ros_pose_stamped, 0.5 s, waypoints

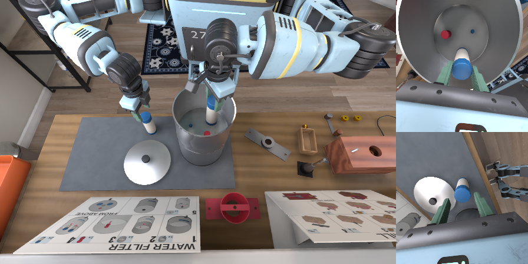R 405 -244 166, 2 -1 -100, -99 16 -2, 56. L 408 18 284, 0 1 -100, -82 -57 0, 42. Base. Camera 754 14 750, -45 -6 -89, -13 99 0
right_pose: {position: {x: 0.4048, y: -0.2440, z: 0.1661}, orientation: {x: -0.649, y: 0.761, z: -0.010, w: 0.003}}
right_gripper: {position: 0.0562}
left_pose: {position: {x: 0.4079, y: 0.0184, z: 0.2838}, orientation: {x: -0.887, y: 0.462, z: 0.001, w: 0.002}}
left_gripper: {position: 0.0423}
base: {forward: 0.0000, left: 0.0000, turn_left: 0.000}

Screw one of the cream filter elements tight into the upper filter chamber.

right_pose: {position: {x: 0.4046, y: -0.2440, z: 0.1660}, orientation: {x: -0.649, y: 0.761, z: -0.010, w: 0.003}}
left_pose: {position: {x: 0.4083, y: 0.0193, z: 0.2850}, orientation: {x: -0.511, y: 0.859, z: 0.003, w: -0.005}}
left_gripper: {position: 0.0324}
